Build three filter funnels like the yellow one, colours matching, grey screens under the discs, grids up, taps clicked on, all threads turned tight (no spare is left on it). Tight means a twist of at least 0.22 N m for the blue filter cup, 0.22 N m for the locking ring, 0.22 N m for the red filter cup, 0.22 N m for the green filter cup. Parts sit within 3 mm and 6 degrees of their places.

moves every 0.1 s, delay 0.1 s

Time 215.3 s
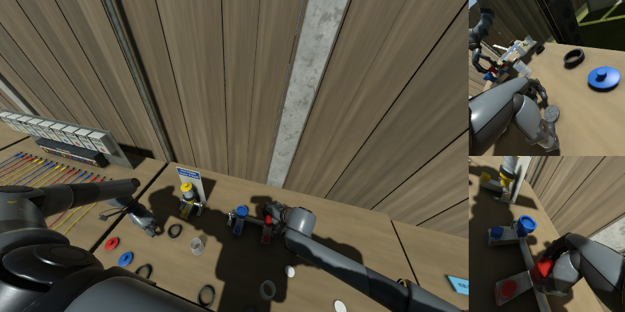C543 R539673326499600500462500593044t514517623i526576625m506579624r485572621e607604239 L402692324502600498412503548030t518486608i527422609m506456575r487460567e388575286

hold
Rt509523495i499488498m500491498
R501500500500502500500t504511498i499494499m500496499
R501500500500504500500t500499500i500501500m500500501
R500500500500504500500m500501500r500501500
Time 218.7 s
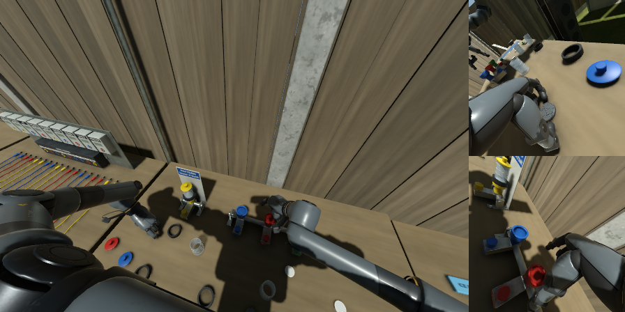C543 R539662326499600500467500594071t517487622i529605623m506544575r487540567e610601239 L402697324502600498412503548030t518486608i527422609m506456575r487460567e390580286

L501504499
L500500500
hold
L500500500
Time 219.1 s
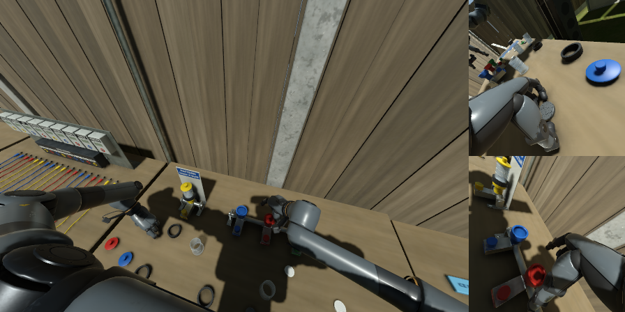C543 R539662326499600500467500594071t517487622i529605623m506544575r487540567e610601239 L402697324502600499412502548030t518485608i527422609m506456575r487460567e390580287

hold
hold
hold
R504501487500493500500t500504501i499491501 Lt500496499i500504500
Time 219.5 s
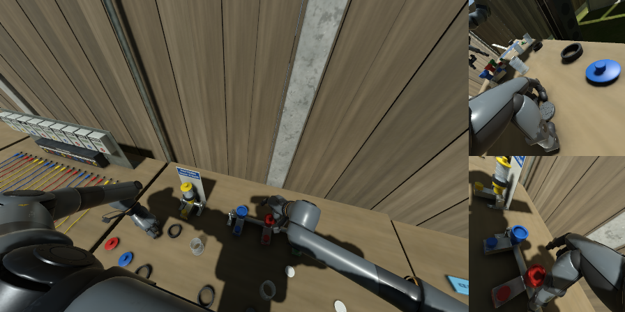C543 R539662326499600500467500594071t517487622i529605623m506544575r487540567e610601239 L402697324502600499412503548030t518486608i527422609m506456575r487460567e390580286

R507503475500486500500t500509502i499485502 L500499499500499500500t500495499i500505500
R510504468501482500500t500510501i499484497 Lt500495500i500505500
R510503466500481500500t500512500i499487491 Lt500496500i500505500
R510503465500481500500t500511495i499488485 L500499500i500505500
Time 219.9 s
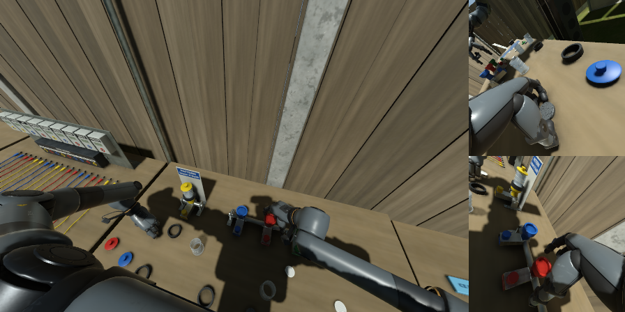C543 R542663317500600500451500587055t517495624i528590624m506544575r487540567e616596233 L402697323502600498412503547024t518481607i526427609m506456575r487460567e390580286

R510504466500481500500t500512488i500496493 Lt500498500i500505500
R510504467500481500500t500512485i500497493 Lt500498500i500505500
R510504467500480500500t500506497i500498499m500500499 Lt500501500i500501500
R510504466499480500500t500498502i500499498 Lt500498499i500503498m500500497r500500498
